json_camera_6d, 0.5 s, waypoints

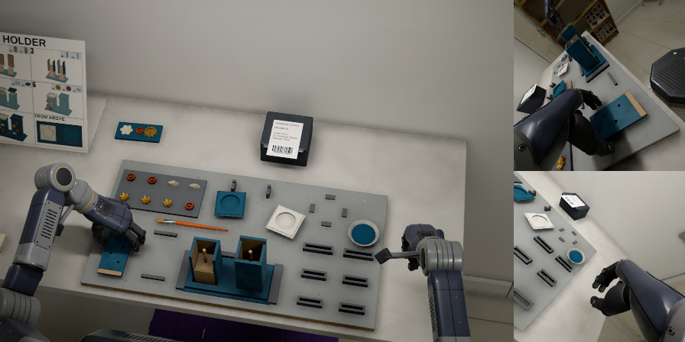R 330 190 1667, 2 58 81, 0 -81 58, 13, tips 15 33 125, 24 60 125, 6 61 125, -10 40 66, -21 39 59. L -326 167 1835, 2 59 81, -98 -14 12, 75, tips 15 -1 124, 24 -92 125, 6 -92 125, -10 -40 66, -21 -39 60. Base. Camera 1621, -2 -58 -81
{"right": {"position": [0.330, 0.190, 1.667], "rotation": [-1.000, 0.009, 0.021, 0.004, -0.812, 0.583], "gripper": 0.013, "thumb": [0.015, 0.033, 0.125], "index": [0.024, 0.060, 0.125], "middle": [0.006, 0.061, 0.125], "ring": [-0.010, 0.040, 0.066], "little": [-0.021, 0.039, 0.059]}, "left": {"position": [-0.326, 0.167, 1.835], "rotation": [-0.183, 0.796, -0.577, -0.983, -0.137, 0.123], "gripper": 0.075, "thumb": [0.015, -0.001, 0.124], "index": [0.024, -0.092, 0.125], "middle": [0.006, -0.092, 0.125], "ring": [-0.010, -0.040, 0.066], "little": [-0.021, -0.039, 0.060]}, "base": [0.000, 0.000, 0.000]}

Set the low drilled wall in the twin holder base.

{"right": {"position": [0.330, 0.190, 1.667], "rotation": [-1.000, 0.009, 0.020, 0.005, -0.812, 0.584], "gripper": 0.013, "thumb": [0.015, 0.033, 0.125], "index": [0.024, 0.060, 0.125], "middle": [0.006, 0.061, 0.125], "ring": [-0.010, 0.040, 0.066], "little": [-0.021, 0.039, 0.058]}, "left": {"position": [-0.326, 0.170, 1.839], "rotation": [-0.183, 0.796, -0.577, -0.983, -0.137, 0.123], "gripper": 0.066, "thumb": [0.015, -0.006, 0.124], "index": [0.024, -0.086, 0.125], "middle": [0.006, -0.087, 0.125], "ring": [-0.010, -0.040, 0.066], "little": [-0.021, -0.039, 0.059]}, "base": [0.000, 0.000, 0.000]}
